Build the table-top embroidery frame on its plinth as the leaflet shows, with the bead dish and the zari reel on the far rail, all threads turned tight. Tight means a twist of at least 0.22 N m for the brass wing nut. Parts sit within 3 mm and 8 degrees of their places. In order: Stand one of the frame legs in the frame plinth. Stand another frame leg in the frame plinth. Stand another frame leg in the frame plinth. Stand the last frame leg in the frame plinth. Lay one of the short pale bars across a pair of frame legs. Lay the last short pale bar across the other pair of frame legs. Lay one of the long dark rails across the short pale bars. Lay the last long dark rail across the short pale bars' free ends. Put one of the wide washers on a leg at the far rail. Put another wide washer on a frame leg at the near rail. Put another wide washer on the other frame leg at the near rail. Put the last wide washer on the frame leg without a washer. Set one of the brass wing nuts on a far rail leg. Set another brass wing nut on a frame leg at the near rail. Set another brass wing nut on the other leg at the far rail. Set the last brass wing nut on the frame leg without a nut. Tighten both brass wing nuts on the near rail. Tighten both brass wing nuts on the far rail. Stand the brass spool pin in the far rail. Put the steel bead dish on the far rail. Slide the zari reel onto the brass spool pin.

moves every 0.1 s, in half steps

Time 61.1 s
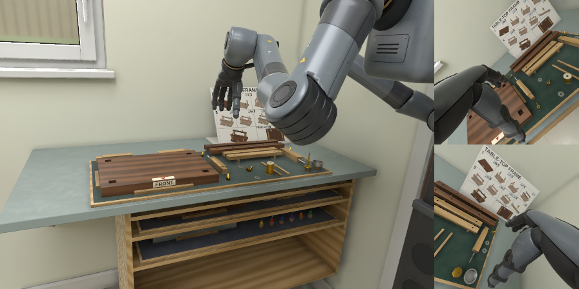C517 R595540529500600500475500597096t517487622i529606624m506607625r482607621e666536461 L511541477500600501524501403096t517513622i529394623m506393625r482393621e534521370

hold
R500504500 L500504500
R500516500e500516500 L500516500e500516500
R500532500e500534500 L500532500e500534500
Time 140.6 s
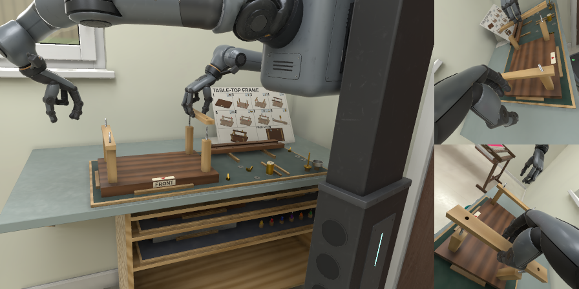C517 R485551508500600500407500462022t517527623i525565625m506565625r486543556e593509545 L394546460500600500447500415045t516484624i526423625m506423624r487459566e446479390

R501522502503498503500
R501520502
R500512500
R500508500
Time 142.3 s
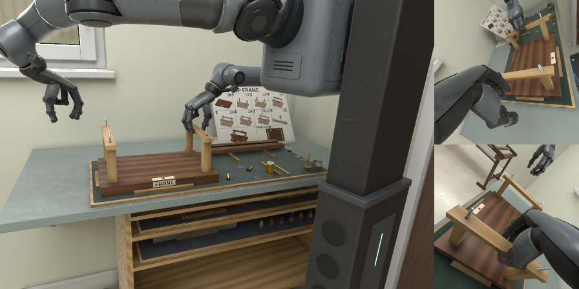C517 R485565508499600501408499461022t517526623i525565624m506565625r486543556e594515542 L394546460500600500447500415045t516484624i526423625m506423624r487459566e446479390

Rt501506499i500497499m500497499
Rt500499500i500501500m500501500
Rt500499500i500501500
Rt500499500i500502500m500502500
R500502500t500498500i500502500m500502500
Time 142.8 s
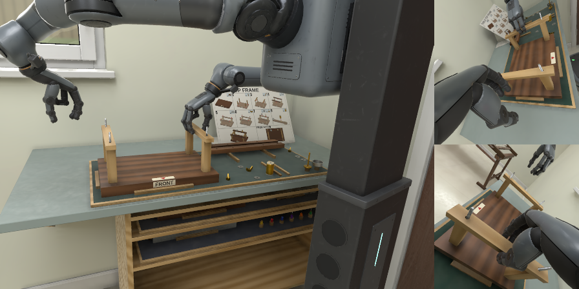C517 R485566508499600501408499461027t517524623i525567625m506567625r486543556e594515542 L394546460500600500447500415045t516484624i526423625m506423624r487459566e446479390

Rt500495500i501506500m500507500r500499502
Rt500491500i501509500m500509500r500499505
Rt500494500r500499505
Rr500499505
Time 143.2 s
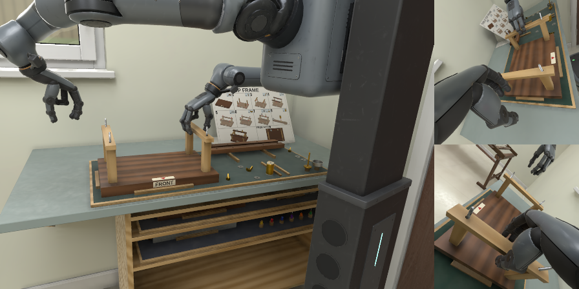C517 R485566508499600501408499461040t517518623i526575625m506575625r487542560e594515541 L394546460500600500447500415045t516484624i526423625m506423624r487459566e446479390

Rr500499505
Rr500499505
hold
hold
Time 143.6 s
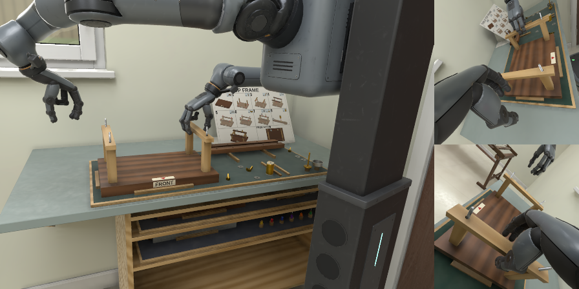C517 R485566508499600501408499461044t516516623i526577625m506577625r487540566e594515541 L394546460500600500447500415045t516484624i526423625m506423624r487459566e446479390

R503472501500502500500t500501500i500499500m500499500
R508446509500510500500
R531448532500530500500
R557466558500552500500
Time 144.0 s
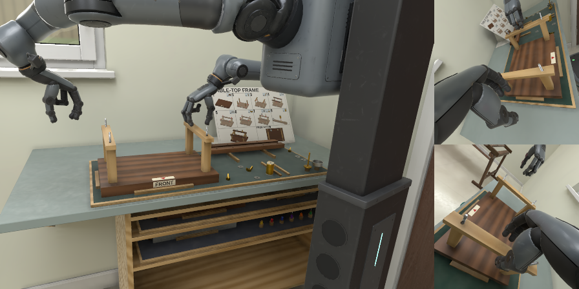C517 R488558511499600501404499471043t517517623i526576625m506576625r487540567e598513543 L394546460500600500447500415045t516484624i526423625m506423624r487459566e446479390

R578484578500566500500
R589498586500570500500
R590510590499570498500
R591518592499570498500e593500478
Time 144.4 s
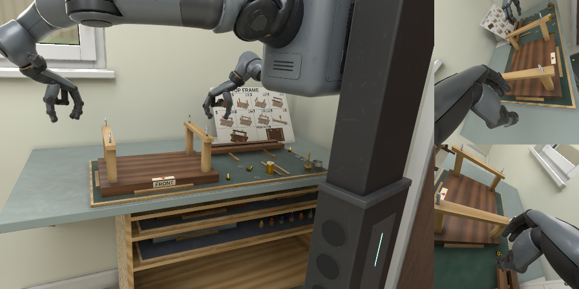C517 R506556529499600501402499521042t517517623i526576625m506576625r487540567e619515540 L394546461500600500447500415045t516484624i526423625m506423624r487459566e446479390

R588528591500570500500e582500474
R590536590500570500500
R587544587500568500500
R586552585500566500500
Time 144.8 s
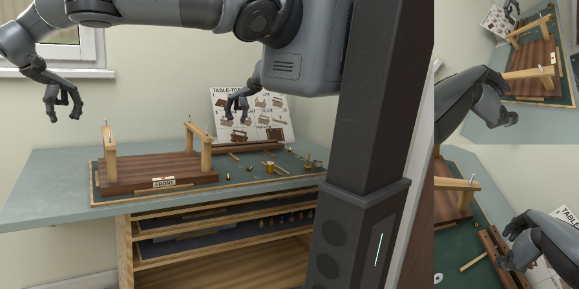C517 R524563548499600500424499566042t517517623i526576625m506576625r487540567e635516534 L394546460500600500447500415045t516484624i526423625m506423624r487459566e446479390

R579568579500564500500
R568580569499558498500e517524469
R545582546501544497500e502528475
R526572526502526499500
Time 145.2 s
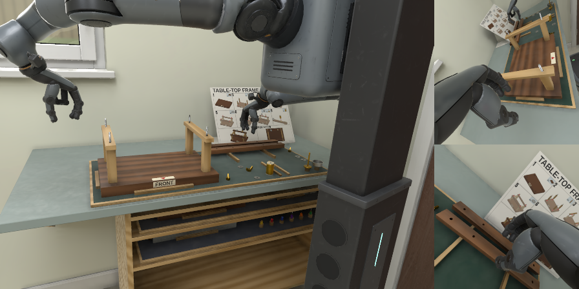C517 R538578562499600499457500590042t517517623i526576625m506576625r487540567e639521527 L394546461500600500447500415045t516484624i526423625m506423624r487459566e446479390

R512546508502512499500
R503518501
hold
hold
